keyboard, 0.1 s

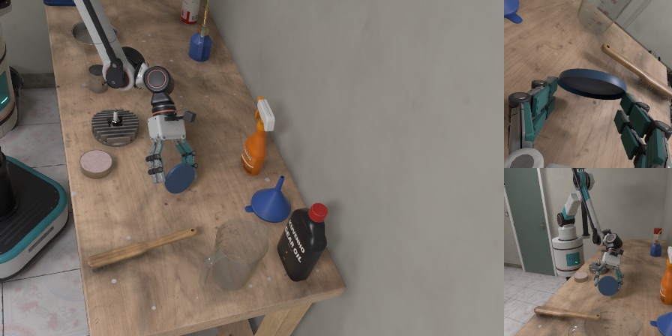R 6 961 833, 30 59 -75, -78 -29 -55, 89. Camera 1019, 16 72 68, 98 -22 0

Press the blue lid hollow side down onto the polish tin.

> d2 f6 w1 i2 e3 l4 x6
